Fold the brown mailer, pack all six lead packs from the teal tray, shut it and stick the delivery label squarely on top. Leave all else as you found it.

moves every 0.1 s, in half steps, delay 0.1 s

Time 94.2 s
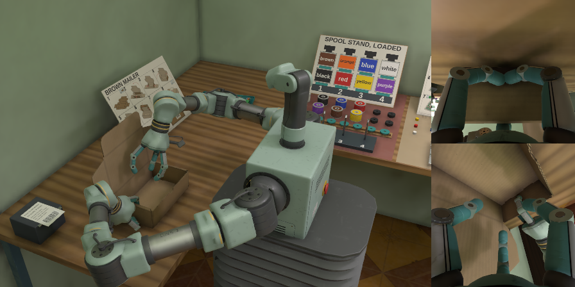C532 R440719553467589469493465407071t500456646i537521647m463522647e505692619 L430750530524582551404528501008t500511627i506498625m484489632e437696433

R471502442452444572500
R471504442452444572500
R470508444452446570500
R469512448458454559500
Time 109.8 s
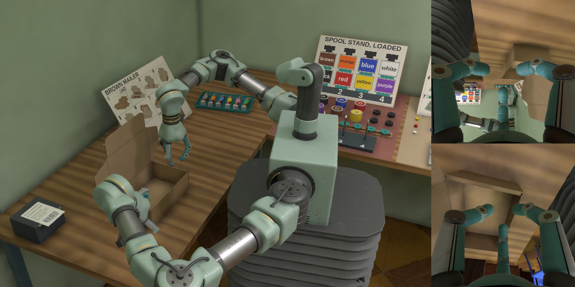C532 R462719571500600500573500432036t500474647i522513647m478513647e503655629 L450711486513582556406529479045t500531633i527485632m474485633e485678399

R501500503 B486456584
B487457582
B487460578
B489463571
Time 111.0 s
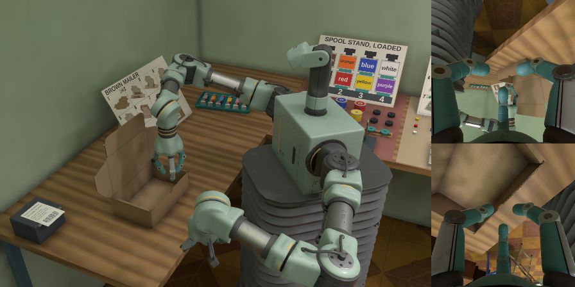C532 R461719552500600499596500472036t500474647i522513647m478513647e472656622 L489711470486582556426529439045t500531633i527485632m474485633e559678408

hold
hold
hold
hold
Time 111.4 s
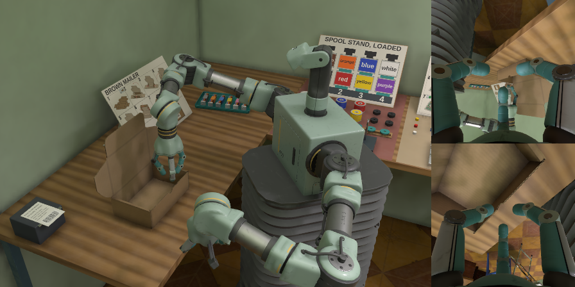C532 R461719552500600500596500472036t500474647i522513647m478513647e472655622 L489711470486582556426529440045t500531633i527485632m474485633e559678408

hold
R507500542
R514502586
R521506637
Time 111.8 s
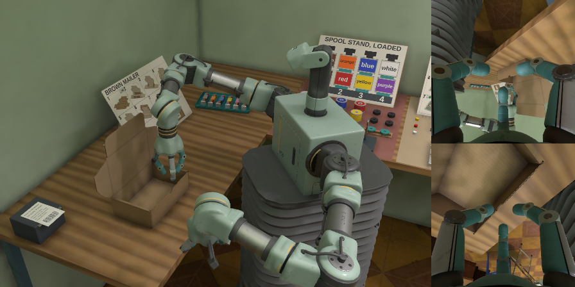C532 R461719554500600500596500472036t500474647i522513647m478513647e472656622 L489711469486582556426529440045t500531633i527485632m474485633e559678408

R527508665
R529510679
R530508682500506500500
R530508680501524503500
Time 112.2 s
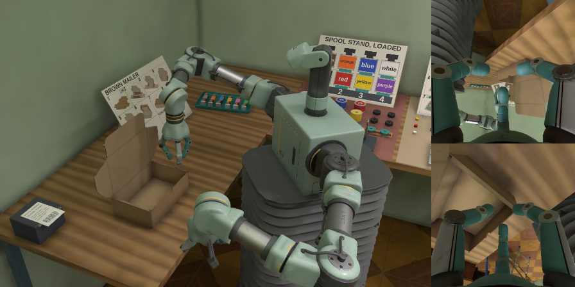C532 R465720581499600499596500472036t500474647i522513647m478513647e481658646 L489711470486582556426529440045t500531633i527485632m474485633e559678408

R533508679502546505500
R535510680503562506500
R535510680503570508500
R535510680503572508500
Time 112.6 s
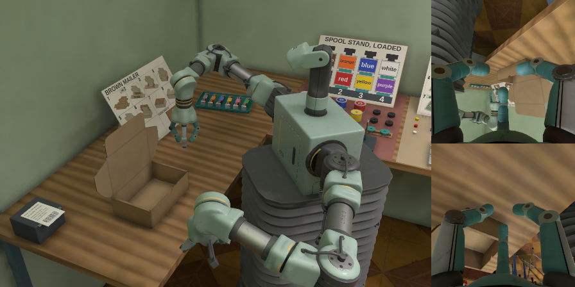C532 R470722611496600500586503449036t500474647i522513647m478513647e501665671 L489711470486582556426529440045t500531633i527485632m474485633e559678408

R533508679503574508500
R533508679503574508500
R533508679503574508500
R534510678503574508500e619576530
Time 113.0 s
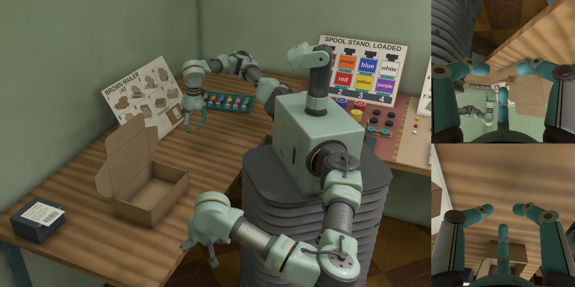C532 R475724640492600502558506419036t500474647i522513647m478513647e526678686 L489711470486582556426529440045t500531633i527485632m474485633e559678408

R532508677503572506500e607566519
R532508677502572505500e599540513
R530508678503572508500e590512508
R530508680503574508500e582492507
